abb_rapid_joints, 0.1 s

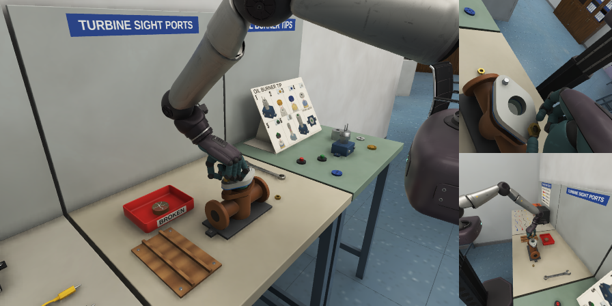R joints -27 77 -33 62 21 84 152, 542 43 135, 0 0 -100, -90 -44 0, 15, tips 17 26 107, 17 68 108, 6 43 71, -10 40 63, -22 40 55. Torso joints 920. Base. Camera 121 543 505, 58 -71 -40, -78 -63 -1
MoveAbsJ [-27.0,76.5,-33.0,62.0,21.0,84.1,151.6], vmax, fine, tool0;
g_MoveTo 14.5;
Set_thumb [16.9,25.8,106.7];
Set_index [17.3,67.5,108.0];
Set_middle [6.5,43.1,70.9];
Set_ring [-9.7,40.3,62.8];
Set_little [-21.9,39.7,55.4];
Set_torso [920.3];
Set_base [0.0,0.0,0.0];

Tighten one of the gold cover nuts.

MoveAbsJ [-27.0,76.6,-33.0,61.9,20.9,84.1,151.5], vmax, fine, tool0;
g_MoveTo 13.7;
Set_thumb [17.3,26.7,106.2];
Set_index [17.4,67.7,108.3];
Set_middle [6.5,43.2,74.2];
Set_ring [-9.7,40.3,64.8];
Set_little [-21.5,39.7,57.1];
Set_base [0.2,0.0,0.0];
